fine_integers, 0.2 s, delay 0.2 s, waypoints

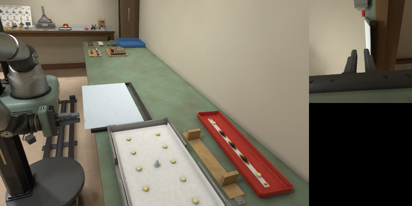R 229 -256 24, 100 0 0, 0 0 -100, 14. Base. Camera 274 -952 461, 32 82 -48, 94 -33 6
22884,-25601,2411,-12028,12108,-12134,1426,0,0,0

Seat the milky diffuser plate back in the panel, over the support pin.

22920,-25647,2463,-12058,12123,-12091,1426,51,10219,21
